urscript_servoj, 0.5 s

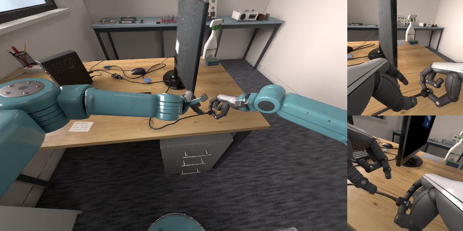R joints 70 67 -62 115 66 -44 53, 562 -218 40, -3 47 -88, 100 8 1, 7, tips 19 31 107, 18 61 109, 6 45 62. L joints 104 9 -100 100 33 -53 131, 558 -156 88, 3 -68 -73, -100 -4 0, 20, tips 15 -22 124, 16 -71 126, 6 -43 74. Torso joints 144. Base. Camera 222 -8 441, 65 -7 -76, -10 -99 0
servoj([1.2228, 1.1615, -1.0905, 2.0008, 1.1503, -0.7753, 0.9315]) # right
rq_move(236) # right
set_thumb([0.019, 0.031, 0.107]) # right
set_index([0.018, 0.061, 0.109]) # right
set_middle([0.006, 0.045, 0.062]) # right
servoj([1.8173, 0.1528, -1.7464, 1.7374, 0.5765, -0.9296, 2.2937]) # left
rq_move(202) # left
set_thumb([0.015, -0.022, 0.124]) # left
set_index([0.016, -0.071, 0.126]) # left
set_middle([0.006, -0.043, 0.074]) # left
set_torso([0.144])
set_base([0.000, 0.000, 0.0000])

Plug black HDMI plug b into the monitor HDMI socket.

servoj([1.2207, 1.1549, -1.0896, 2.0059, 1.1404, -0.7798, 0.9438]) # right
rq_move(255) # right
set_thumb([0.019, 0.040, 0.102]) # right
set_index([0.020, 0.050, 0.103]) # right
rq_move(201) # left
set_thumb([0.015, -0.022, 0.125]) # left
set_index([0.015, -0.072, 0.126]) # left
set_base([0.000, 0.000, 0.0001])
